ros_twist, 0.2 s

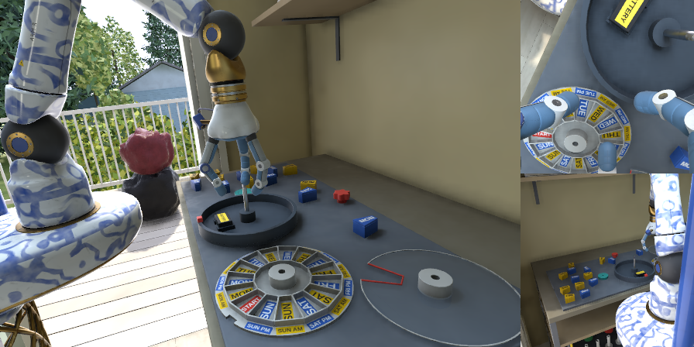R 331 -318 141, 1 1 -100, 95 -30 1, 55, tips 0 -36 146, 30 18 147, -30 18 147. Base. Camera 44 -767 318, 57 77 -29, 78 -62 -10

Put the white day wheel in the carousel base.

twist: {linear: {x: -0.046, y: -0.211, z: -0.095}, angular: {x: -0.01, y: 0.02, z: 0.08}}
gripper: {position: 0.054}
thumb: {thumb_x: 0.000, thumb_y: 0.000, thumb_z: 0.000}
index: {index_x: 0.000, index_y: 0.000, index_z: 0.000}
middle: {middle_x: 0.000, middle_y: 0.000, middle_z: 0.000}
cmd_vel: {linear: {x: 0.000, y: 0.000}, angular: {z: 0.00}}
